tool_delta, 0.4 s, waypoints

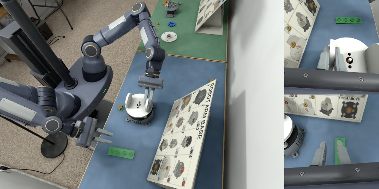R -202 675 227, 78 62 -8, -11 0 -99, 22. L -35 679 395, -21 63 -74, -96 0 28, 10. Base. Camera 813, -8 84 54, 100 9 0

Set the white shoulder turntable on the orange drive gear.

R500500500 L497500502500499500490 B500500500
